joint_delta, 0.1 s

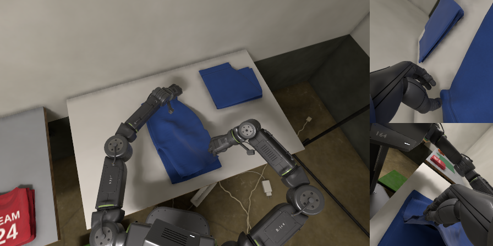R joints 105 47 -98 95 143 -77 -68, 445 -118 170, -12 10 -99, -38 91 13, 0, tips 11 38 105, 18 42 105, 3 43 106, -11 39 103, -24 40 92. L joints 86 16 -88 44 80 -44 -16, 756 120 61, 25 19 -95, -75 66 -7, 26, tips 13 -21 104, 17 -59 105, 4 -60 106, -10 -60 102, -23 -62 92. Torso joints 600. Base. Camera 173 -25 1080, 39 6 -92, 17 -99 1

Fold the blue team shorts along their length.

R500501500500500500500500t510543468i497475486m502487493r500500500l500501500 L479461513431519515416501t500502500i500499500m500500500r500500500l500500500 B500500500
